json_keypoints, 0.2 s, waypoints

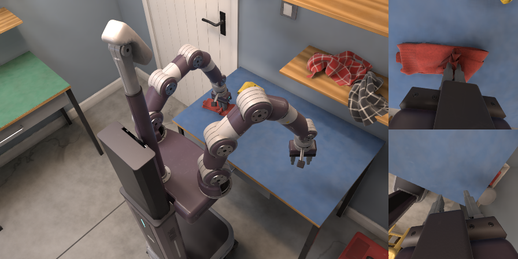R 378 -362 952, 14 1 -99, 63 -78 8, 50. L 516 177 791, 14 -1 -99, 16 -99 3, 8. Base. Camera -384 -659 2066, 41 51 -76, 70 -71 -9
{"right": {"points": [361.4, -362.7, 1070.6, 356.2, -334.9, 948.9, 399.7, -388.9, 954.6]}, "left": {"points": [499.3, 178.8, 909.5, 517.8, 163.3, 791.1, 513.3, 191.3, 790.2]}, "base": [0.0, 0.0, 0.000]}

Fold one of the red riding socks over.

{"right": {"points": [361.7, -362.7, 1070.6, 356.4, -334.9, 948.9, 400.0, -389.0, 954.6]}, "left": {"points": [497.9, 188.8, 911.6, 517.7, 164.2, 793.5, 510.6, 210.2, 791.9]}, "base": [1.0, 0.2, 0.000]}
